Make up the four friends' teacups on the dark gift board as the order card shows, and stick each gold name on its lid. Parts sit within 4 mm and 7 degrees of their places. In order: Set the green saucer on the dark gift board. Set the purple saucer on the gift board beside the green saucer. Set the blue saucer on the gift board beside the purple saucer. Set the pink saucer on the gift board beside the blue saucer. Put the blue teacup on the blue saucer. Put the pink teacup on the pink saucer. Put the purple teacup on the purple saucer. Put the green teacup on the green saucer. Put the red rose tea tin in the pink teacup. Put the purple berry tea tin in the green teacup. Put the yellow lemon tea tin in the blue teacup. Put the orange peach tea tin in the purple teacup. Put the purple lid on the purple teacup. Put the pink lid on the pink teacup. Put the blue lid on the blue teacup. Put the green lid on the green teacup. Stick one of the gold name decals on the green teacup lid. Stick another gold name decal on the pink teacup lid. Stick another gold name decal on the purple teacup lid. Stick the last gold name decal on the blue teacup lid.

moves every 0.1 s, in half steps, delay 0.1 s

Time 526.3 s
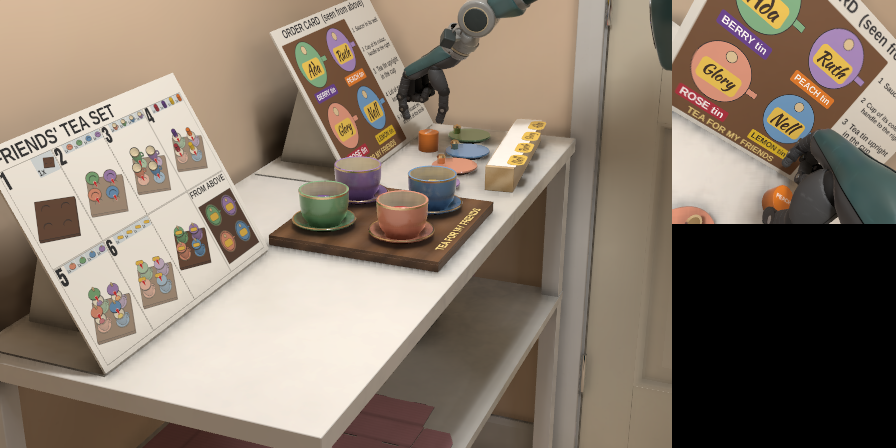C522 R537652754500600500412500548034t515513624i515581626m506544575r490540566l479539560e624563711

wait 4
R503500497500498500500
R506502502500494500500
R509508510500488500500
R512512518500482500500
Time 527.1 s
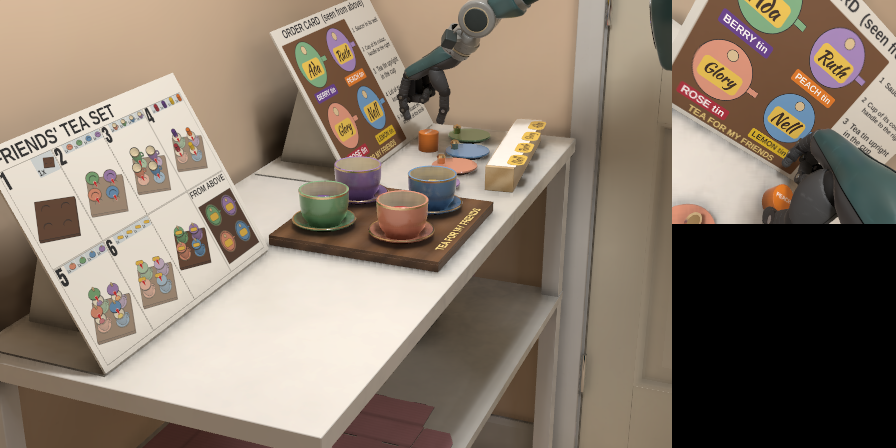C522 R537652755500600500411500546034t515513624i515581626m506544575r490540566l479539560e623564711

R512518522500478500500
R512520524500476500500
R510524517500480500500
R509524510502488501500
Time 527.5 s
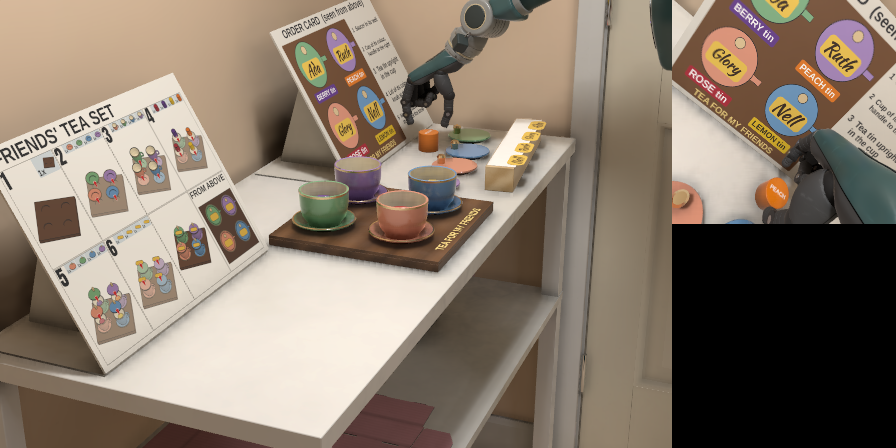C522 R540657761500600499405501531034t515513624i515581626m506544575r490540566l479539560e620570710

R506522502502494501500
R503516499
R500510496
R502502496
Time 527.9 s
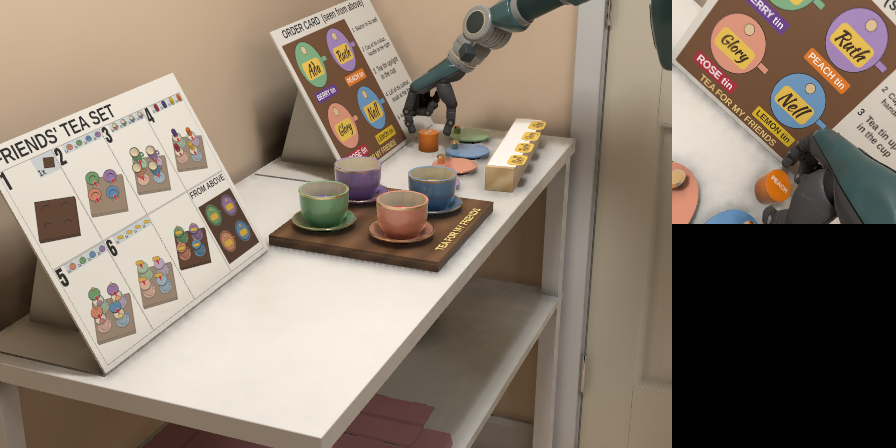C522 R540661761500600500404500528034t515513624i515581626m506544575r490540566l479539560e619574709

hold
Rt500503500i500497500
Rt500508500i500492500
Rt500512500i500488500
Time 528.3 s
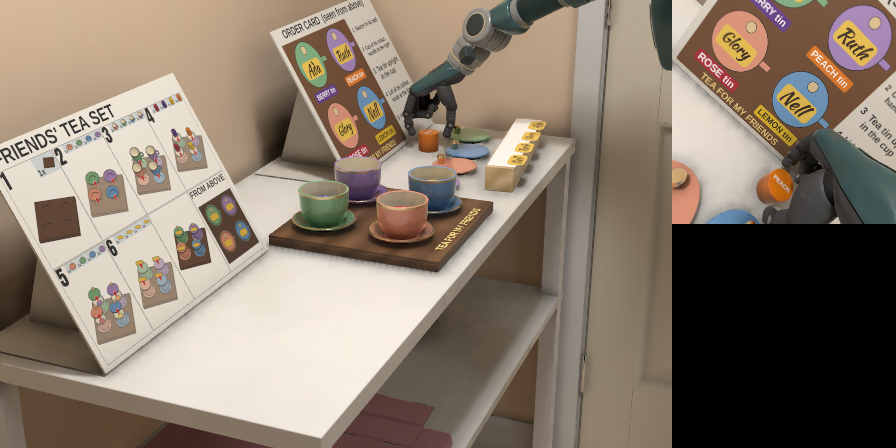C522 R540662761500600500404500528032t515515624i515579626m506544575r490540566l479539560e619573709

Rt500511500i500488500
Rt500509500i500494500
Rt500501500i500496499m500500499
Rt500502499i501494498m500500497r500500497l501501498
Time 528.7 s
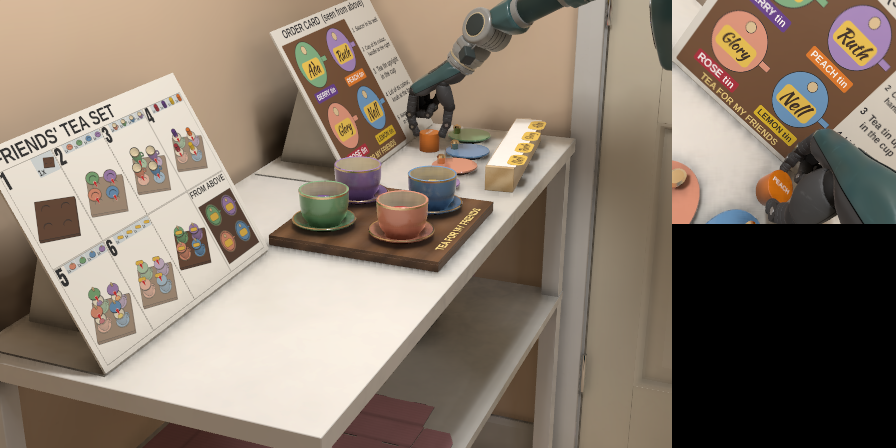C522 R540661761500600500404500528021t515522625i515572626m506544574r490540566l479539560e619573709

Rl501500497
Rt501507499i501493499m500500497r500500497l501500497
Rm500500497r500500497l500500498
hold
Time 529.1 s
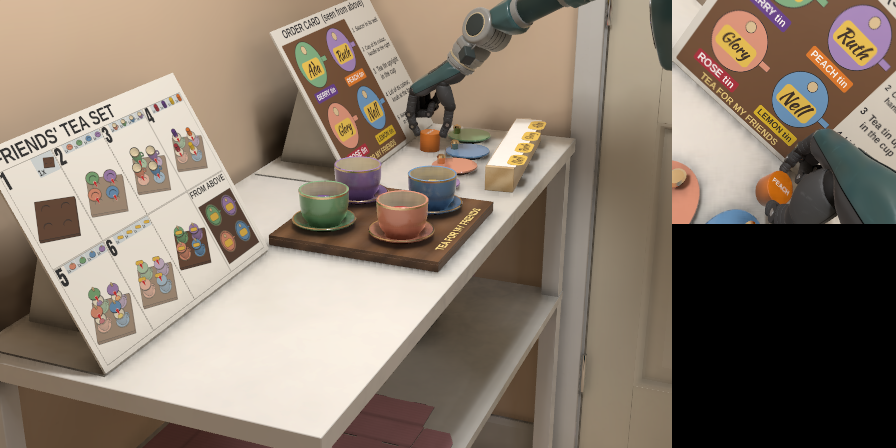C522 R540662761500600500404500528021t515521624i515570625m506544571r490540563l479539557e619573709

Rt500506499m500500497r500501498l500501498
R500490496
R499480493
R491466479
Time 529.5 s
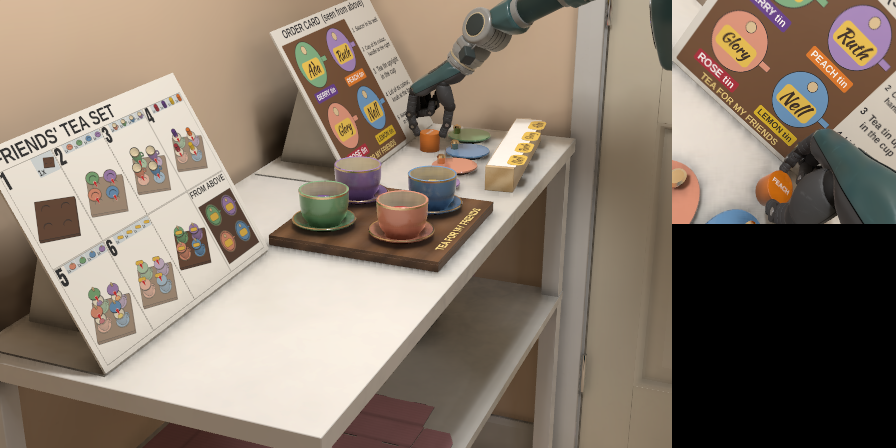C522 R540661761500600500404500528021t515521625i515570626m506544568r490541560l479540555e619572709

R482458454
R470458425
R463464407500498500500
R456470397
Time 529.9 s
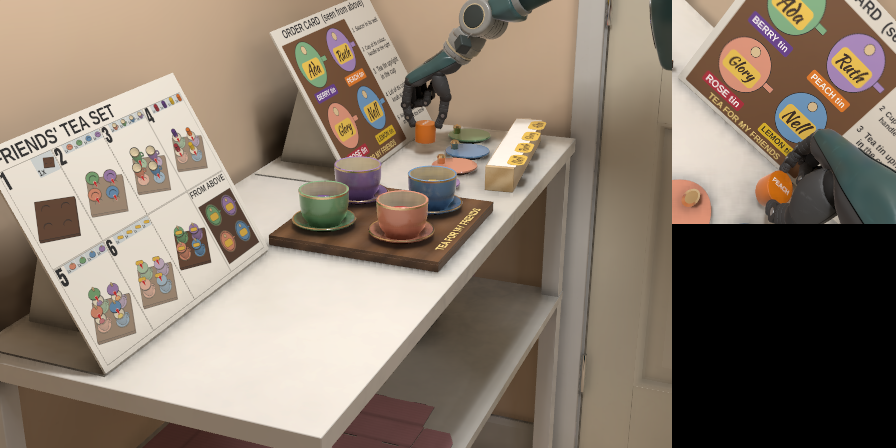C522 R536654751500600500404500528021t515521625i515570626m506544567r490541560l479540554e623565711

R455472395
R457472394
R459472394500498500500
R457472395
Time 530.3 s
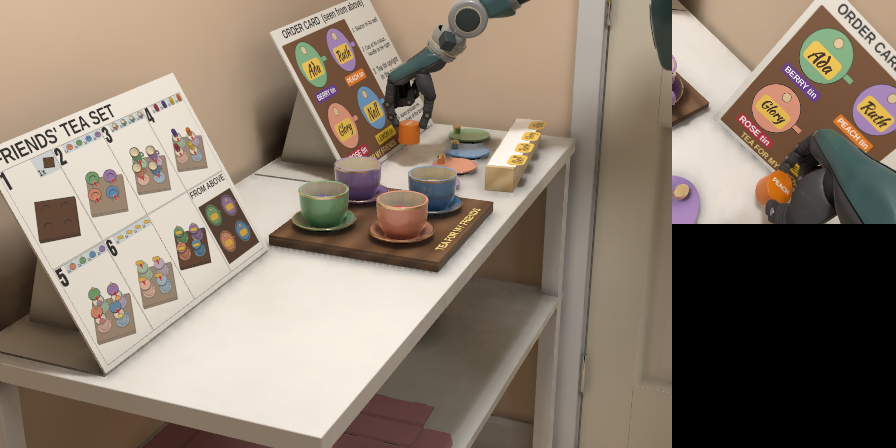C522 R527648731500600500404500527021t515521625i515570626m506544567r490541560l479540554e623563711

R455472395
R457474395
R457474395500498500500e468516498
R457476395
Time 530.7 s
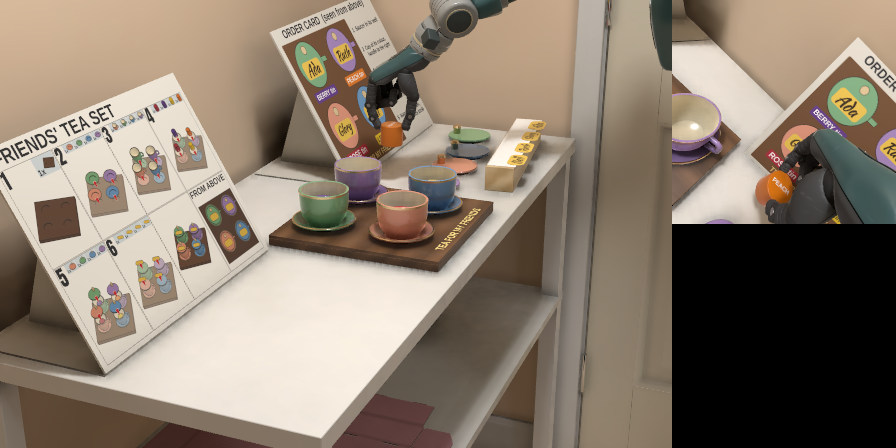C522 R518643710500600500403500526021t515521625i515570626m506544567r490541560l479540554e619566711

R455478395
R459486396497498501500
R461488406t502506499i500494499
R470492425500498500500
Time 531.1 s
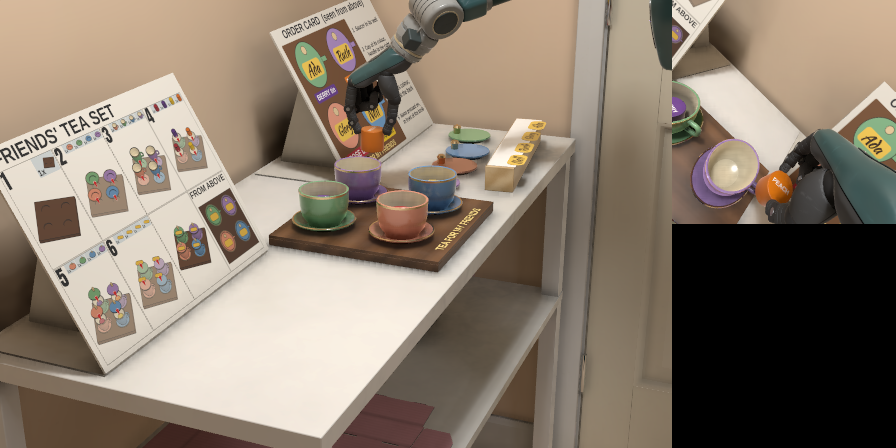C522 R509639690500600500403500525021t515521625i515570626m506544567r490541560l479540554e609573709

R481496447
R491498470
R497500486
Rt499506499
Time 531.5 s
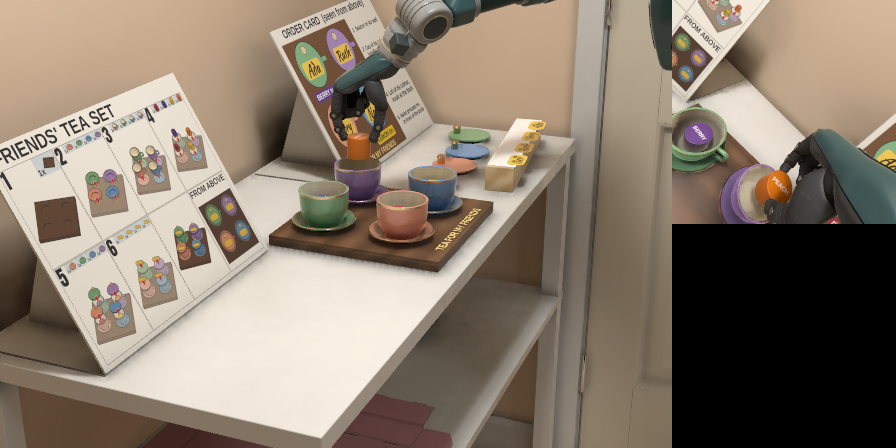C522 R505639681500600500403500524021t516521625i515570626m506544567r490541560l479540554e605576707

hold
hold
hold
hold
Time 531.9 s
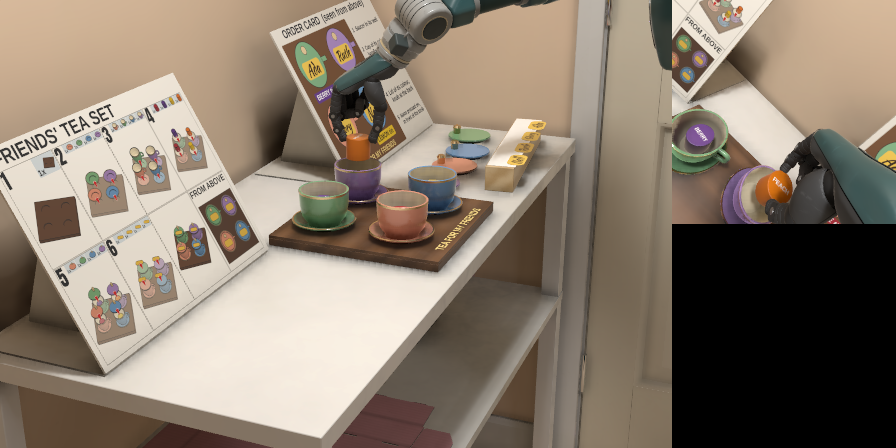C522 R505639680500600500403500524021t515521624i515570626m506544567r490541560l479540554e605576707

R503500499
hold
hold
R501498498
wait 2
R502506496
R502516496
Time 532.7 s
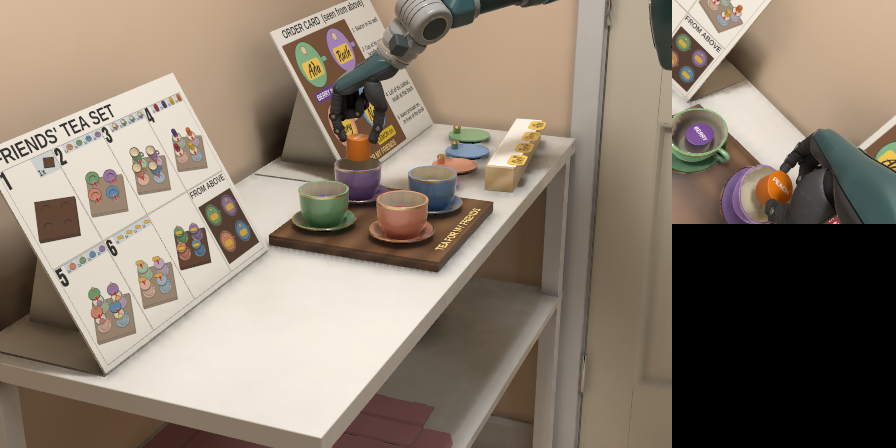C522 R505639681500600500403500524021t515521624i515570626m506544567r490541560l479540554e605576707

R501532498
R501540498e495510496
R501542498
R501532498
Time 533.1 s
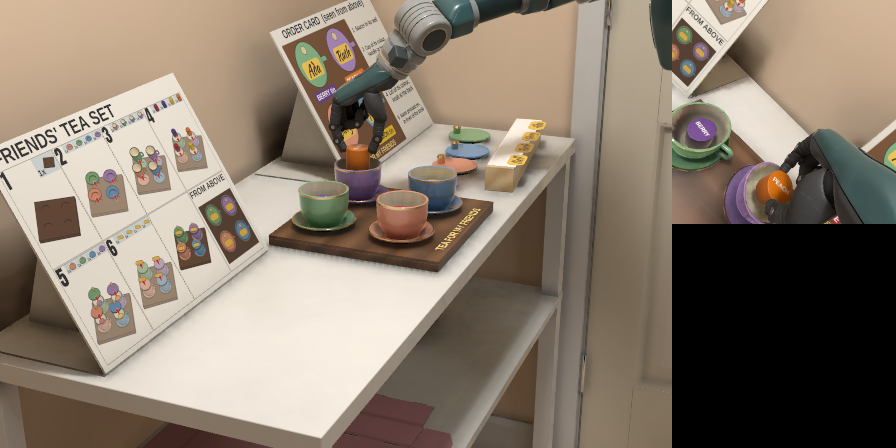C522 R505647681500600500403500524021t515521624i515570626m506544567r490541560l479540554e604578706

R503524499
R503518497t500505499i501495499
Rt500502500i500498500
Rt500499500i500501500
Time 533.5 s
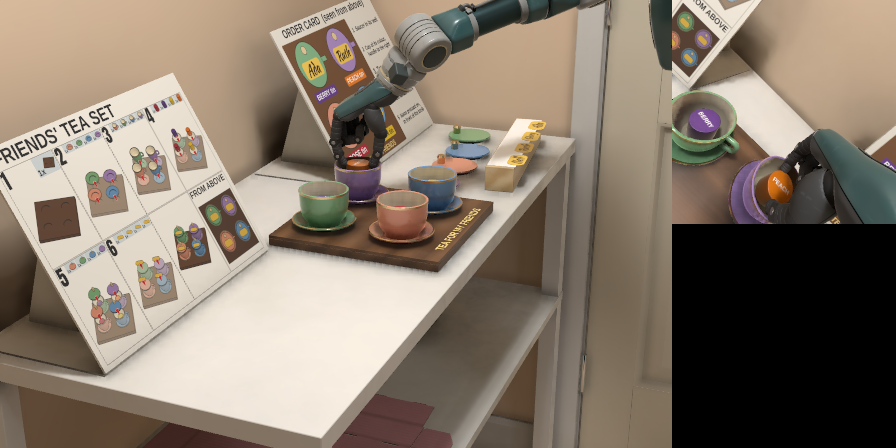C522 R505651681500600500403500524021t515521624i515571626m506544567r490541560l479540554e604580706

R501498498i500501500
Rt500498500i500502500
Rt500497500i500502500
Rt500496500i500503500
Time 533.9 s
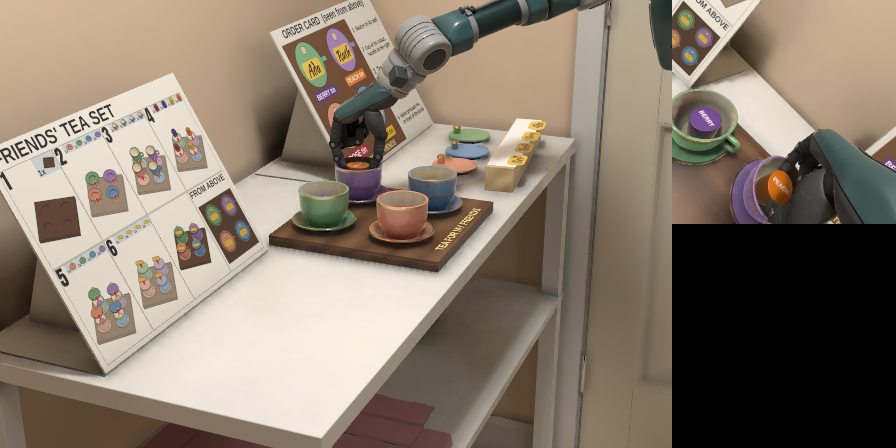C522 R505651681500600500403500524023t515520624i515572626m506544567r490541560l479540554e604580706

Ri500504500
Rt500495500
hold
Rt500494500i499505500
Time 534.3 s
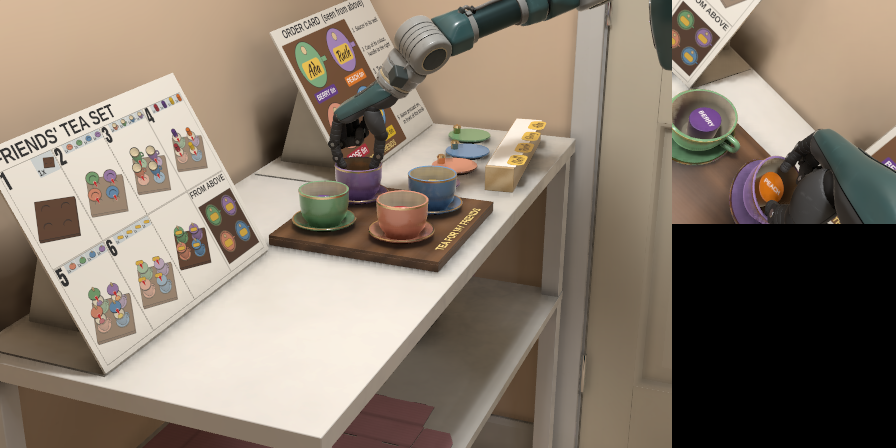C522 R505651681500600500403500524023t515520624i515572626m506544567r490541560l479540554e604580706

Rt500494500
Rt500493500i499506500
R503498497i500507500
R503496497t501492501
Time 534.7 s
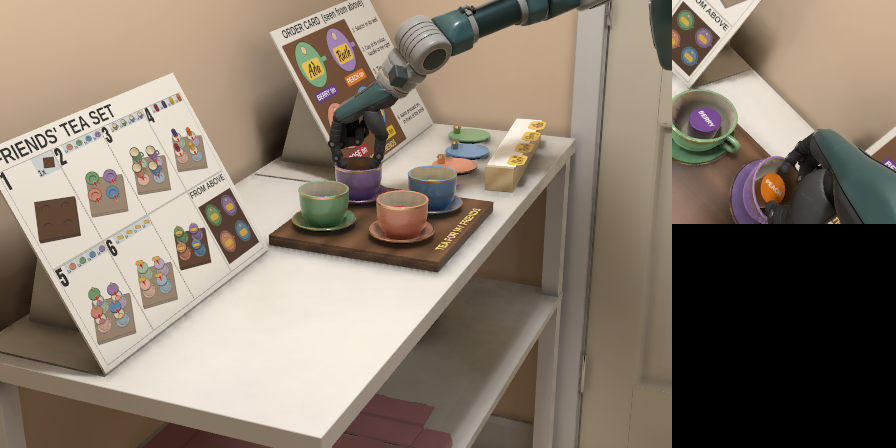C522 R505651681500600500403500524024t515519624i515572625m506544567r490541560l479540554e604580706

Ri500507501
R501498498t500491501i499507501
Rt500498501i500501501m500500507r500499506l500499505
Rt499500500i500499500
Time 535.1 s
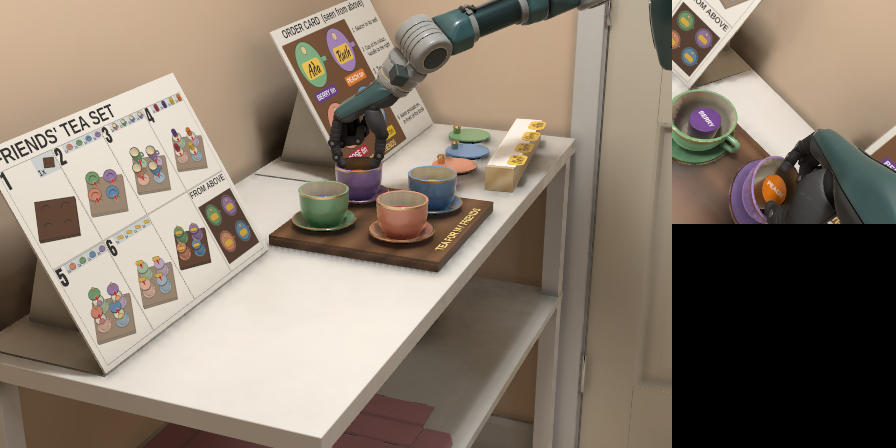C522 R505650681500600500403500524024t516519624i515573625m506544568r490541560l479540555e604580706

Rt500506499i501495499m500500503r500500503l500500502
Ri500494499m500500497r500501498l500501498
Rr500500497
R502492496t500503500i500497500m500500497r500500497l500500498
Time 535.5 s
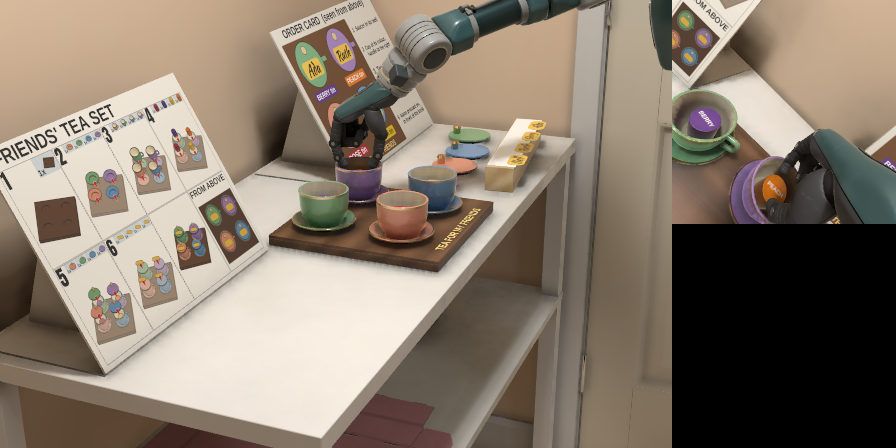C522 R505650681500600500403500524017t516524624i516568625m506544571r490541564l478540557e604580706

R502488496t500498501i500501501m500500504r500500503l500499503
Rt499498501i499503501m500500502r500500502l500500502
R501496498t499499500m500500502
R501498498m500500502r500500501l501500501
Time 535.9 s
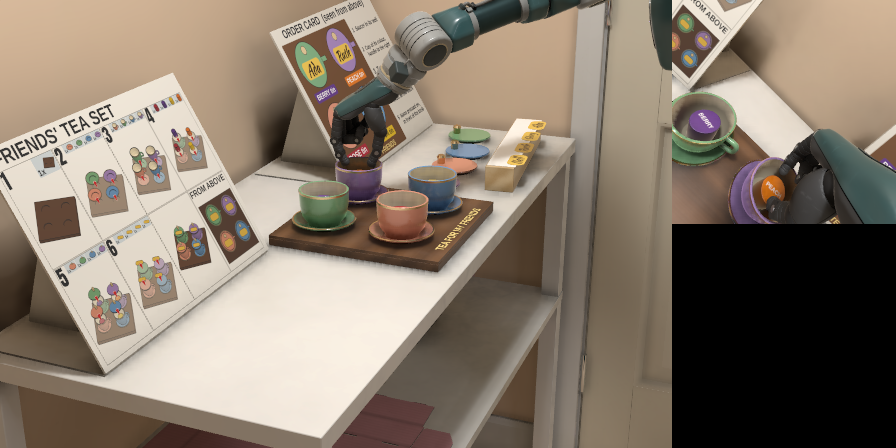C522 R505649681500600500403500524018t515523624i515570626m507543572r491540565l478540558e604579706

hold
hold
R501496498
hold
hold
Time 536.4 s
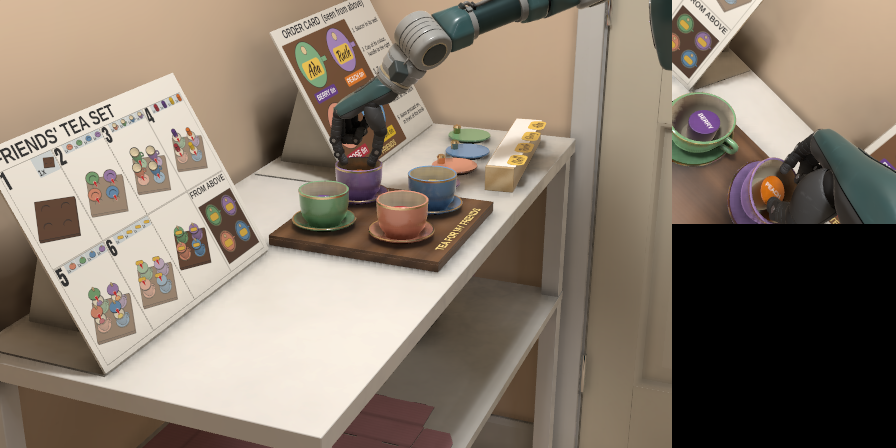C522 R505649681500600500403500524018t515524624i515570626m507543574r491540566l479539559e604579706

hold
Rt500496501i500503500
Rt500491501i500509500
R502498496t500486500i500514499
Rt500483500i500517500
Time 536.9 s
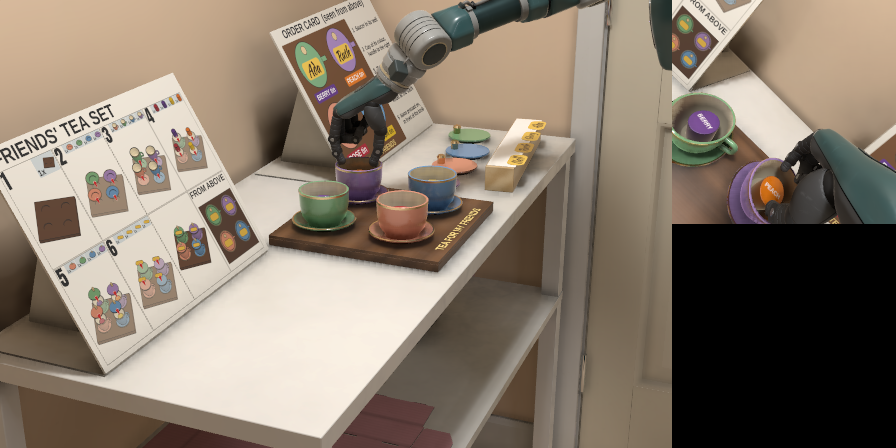C522 R505649681500600500403500524028t515517625i515577626m507543574r491540566l479539559e604579706

Rt500479499i500522499
Rt501474499i501527498
Rt501471498i501530497
R501500498t500491499i500508499
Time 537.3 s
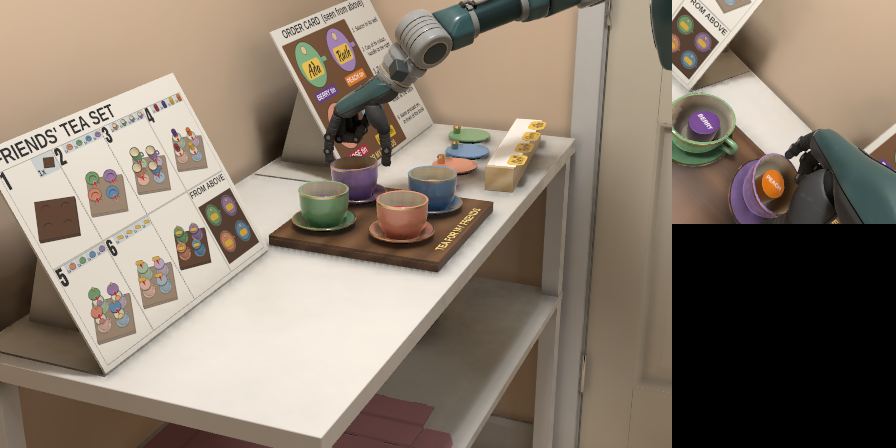C522 R505649681500600500403500524067t515492624i516604624m507543574r491540566l479539559e604579706

Rt500503500i500495501
Rt500507501i499492502
R503496497i500495501
hold
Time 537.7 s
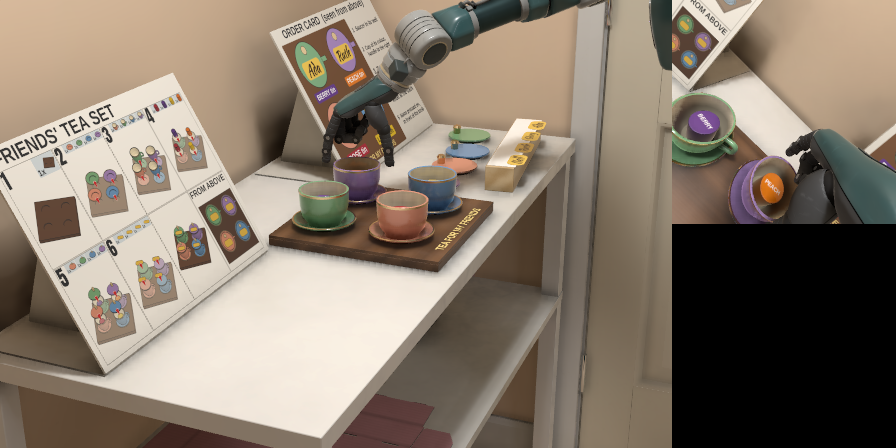C522 R505649681500600500403500524061t515495624i515599625m507543574r491540566l479539559e604579706

R503494497i500499500
hold
R503494499
R503494499
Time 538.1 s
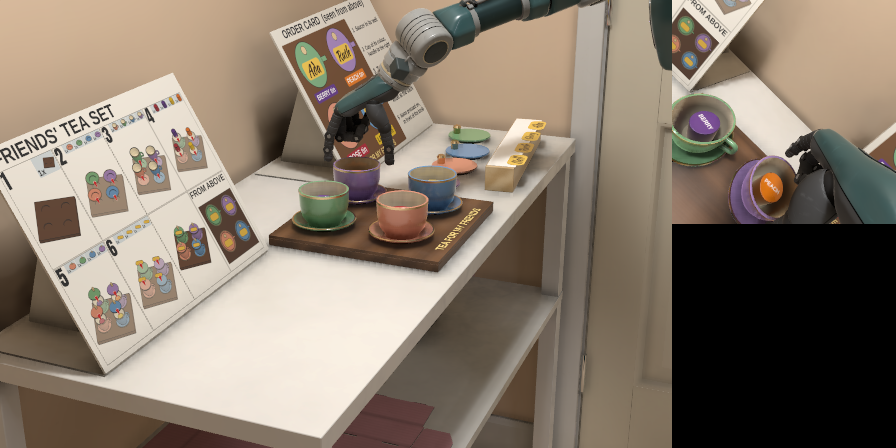C522 R505648681500600500403500524060t515495624i515598625m507543574r491540566l479539559e604579706

hold
R502496496
hold
R503496497
Rt500498500i500502500
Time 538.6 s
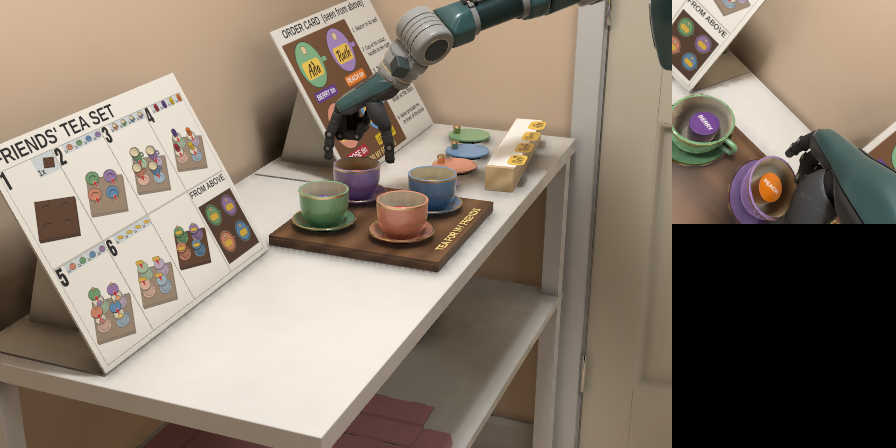C522 R506647681500600500403500524060t515495624i515598625m507543574r491540566l479539559e605578706

hold
Ri500502500
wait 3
R501500498
R501506498
R502514496
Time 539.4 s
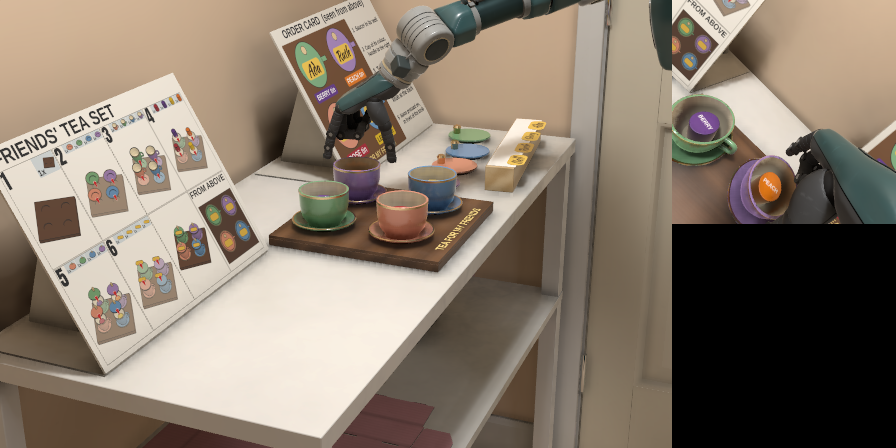C522 R506647681500600500403500524064t515493624i515601625m507543574r491540566l479539559e605579706

R502520496
R502522496
R502520496
R503516499
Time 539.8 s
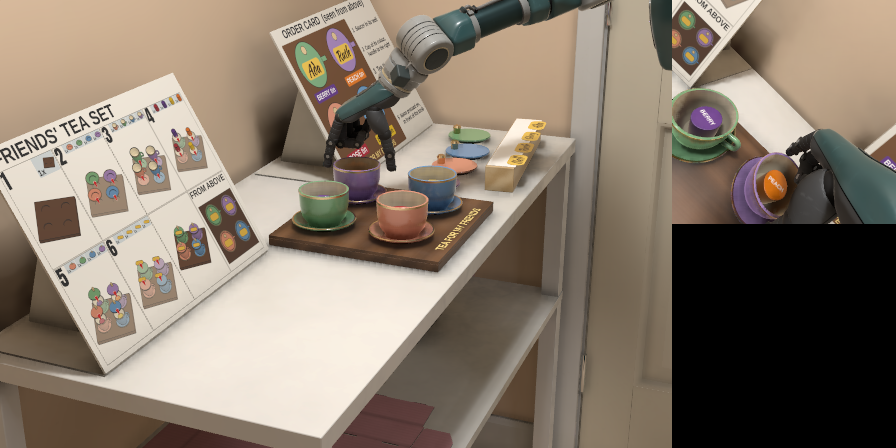C522 R506652680500600500403500524064t515493624i515601625m507543574r491540566l479539559e604580706

R503508499
R501502498
hold
Rt500505500i500495500
Rt500511500i500489500
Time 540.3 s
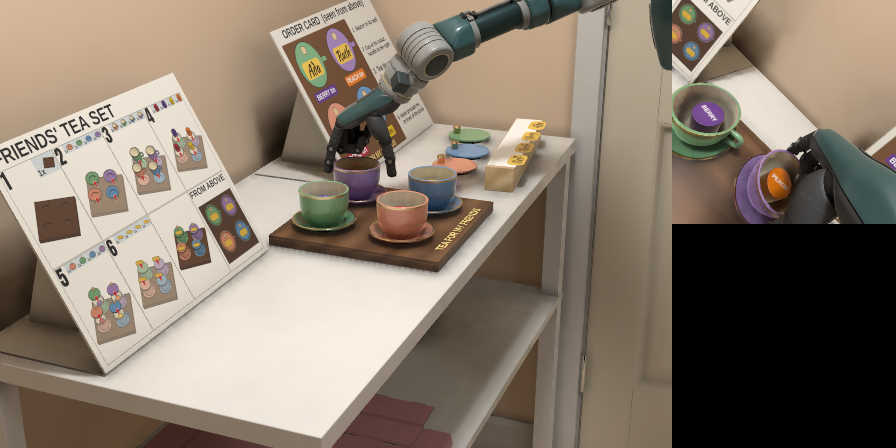C522 R506653681500600500403500524063t515494624i515600625m507543574r491540566l479539559e604581705

Rt500513500i500488500
Rt500502500i500499500
Rt500501501i500498501m500500498r499500499l500500499
Rm500500497r500500497l500500497
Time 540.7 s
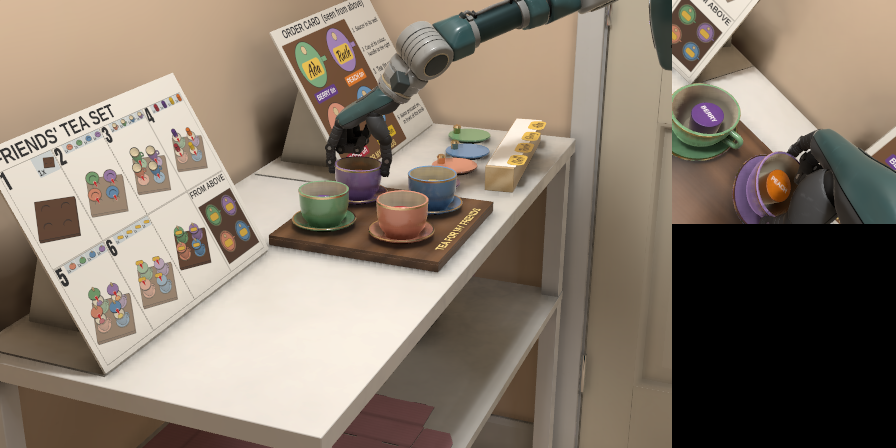C522 R506653681500600500403500524050t515503624i515593625m507543574r491540566l479539559e604581705

Rt500506500i500493500m500500497r500500497
Rm500500497r500500497l500500497
Rm500500497r500500497l500500498
Rm500500497l500501498
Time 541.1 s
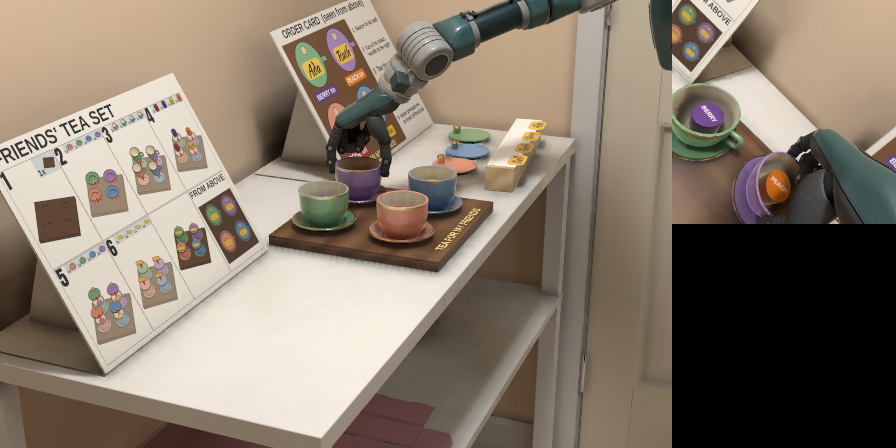C522 R506653681500600500403500524047t515505625i515590625m507543570r490540562l479539556e604581705

Rm500500497r500501498
Rm500501498l500501499
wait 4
R501496498
hold
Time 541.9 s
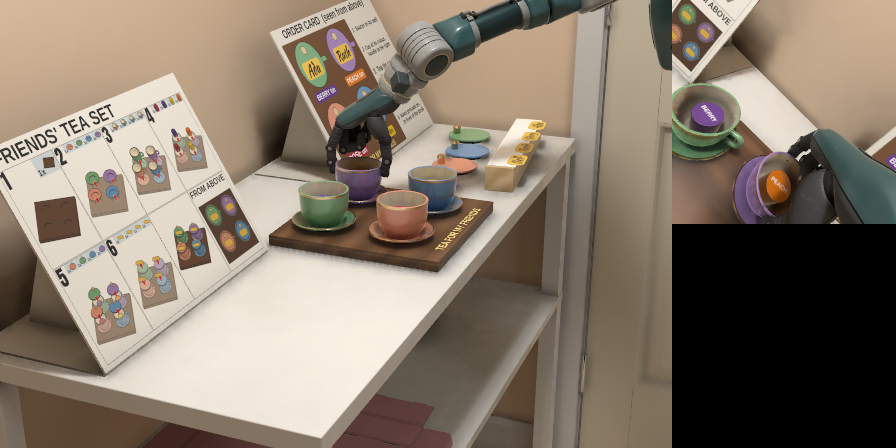C522 R506653681500600500403500524047t515505624i515590625m507544567r490541560l478541554e604581705

hold
hold
R500496496
Rt500506500i501493500r499501499
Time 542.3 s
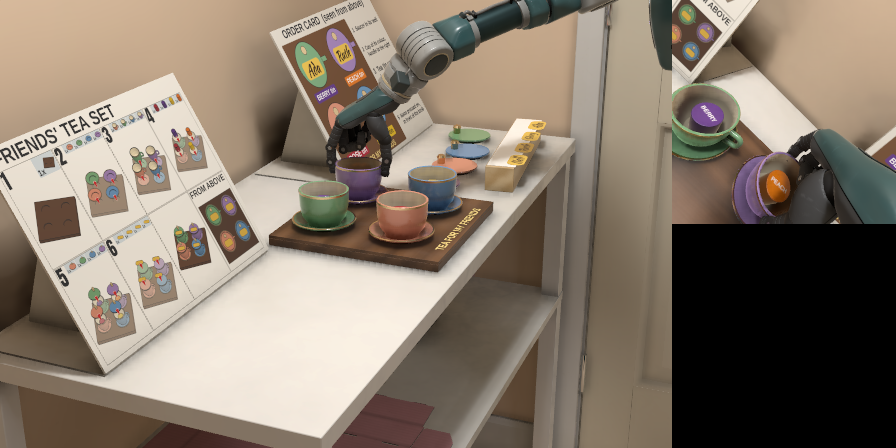C522 R506653681500600500403500524048t515505624i515590625m507544567r490541560l478541554e604581705

Rt500505500i500495500r500501499
Rt500502500i500499500r501500500
R501496498t500499500i500501500r500499501
Ri500502500
R501494498t500498500i500502500
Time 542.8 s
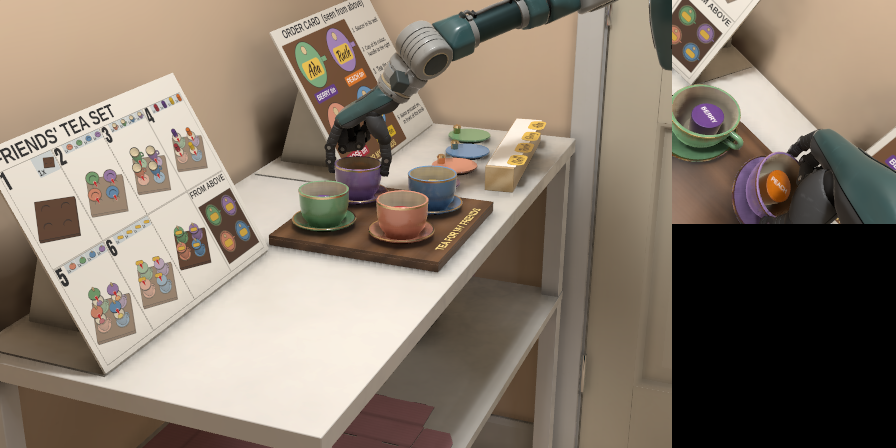C522 R505653680500600500403500524049t515504624i515591625m507544567r490541560l478541554e604581705

Rt500497500i500503500
R503494499t500494500i500505500m500500501r500500501l500500501
R503492499t500491500i500508500m500499504r500500502l500500502
R503484497i500506500m500499505r500501503
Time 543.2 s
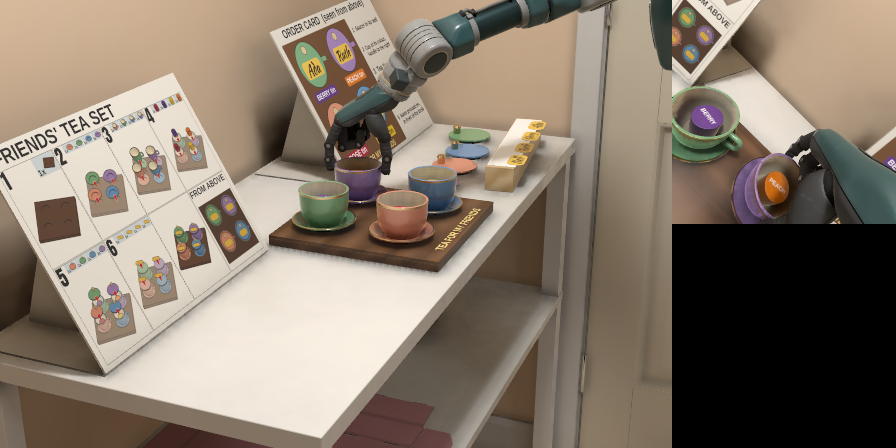C522 R505652681500600500403500524057t515499624i515596625m507544567r490541561l478541555e604581705

R503476497m500500505r500501503l500500502
R503470499r500500502
R503472499m500500502r500500502l500500502
R501480498
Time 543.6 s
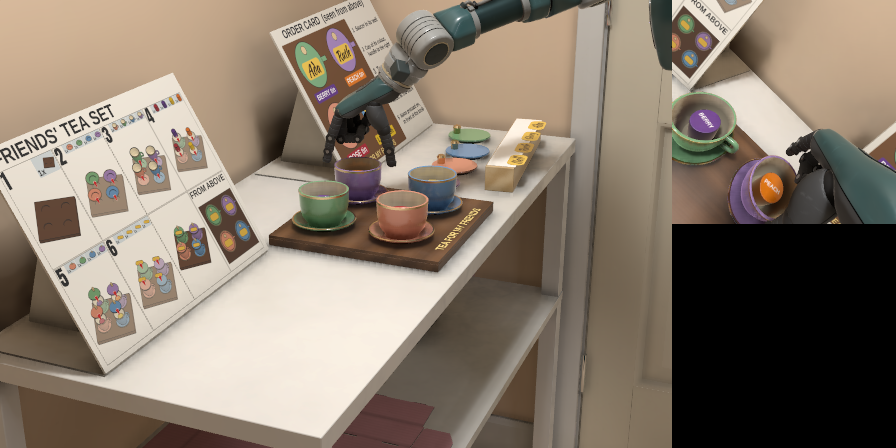C522 R506647681500600500403500524064t515493624i515601625m507544573r490541564l478541557e605578706

R502488496r500500502
R502494496m500500501r500499501l501499501
Rr500499501
hold
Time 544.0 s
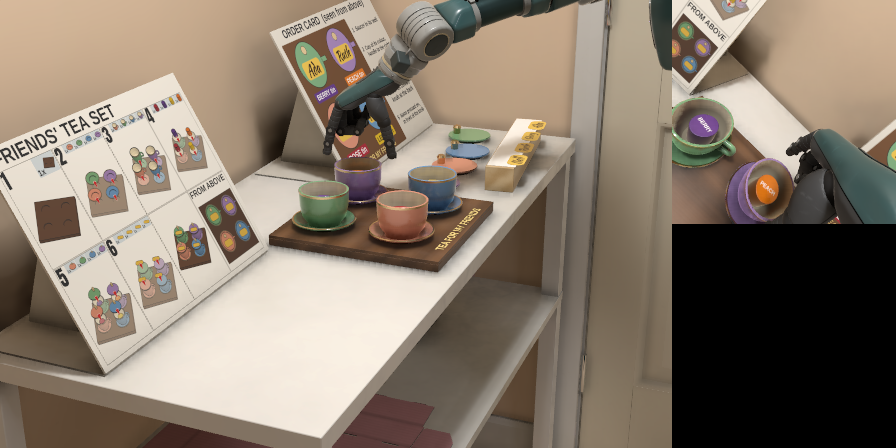C522 R506645681500600500403500524064t515493624i515601625m507543574r490540566l479540559e605578707

Rl500499501
R506498496
R516498492
R533498483
R554498475
R573496465
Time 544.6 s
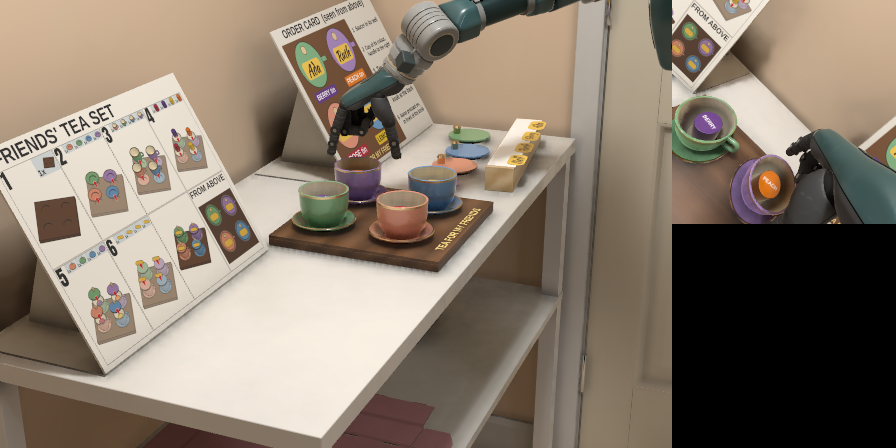C522 R510645679500600500403500524064t515493624i515601625m507543574r490540566l478539560e609577708

R589496459
R591496458
R586498460
R567504469
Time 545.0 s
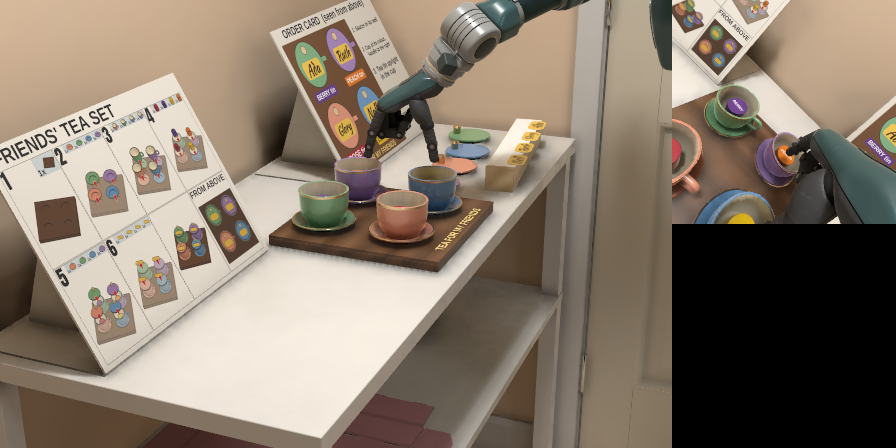C522 R529644670500600500403500524064t515493624i515601625m507543574r490540566l478539560e619572709

R543514479
R522524488
R509530493
R503530497
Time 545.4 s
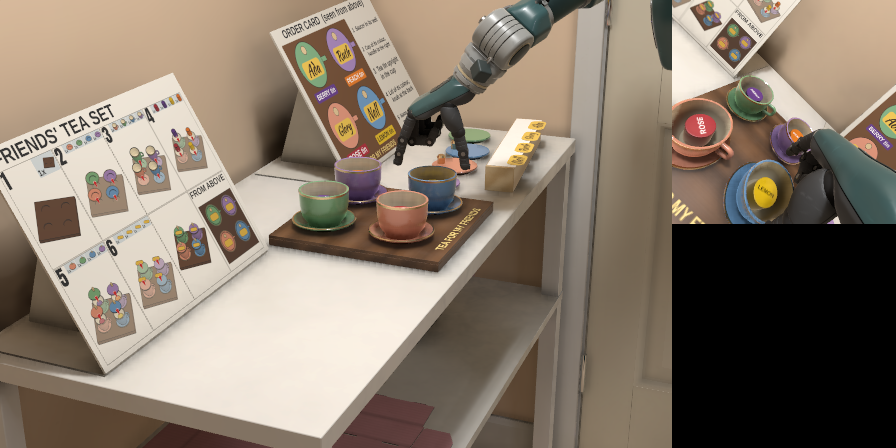C522 R535649668500600500403500524064t515493624i515601625m507543574r490540566l478539560e622572709

R501528498e494506500
R501518498
R501508498502500501500
hold
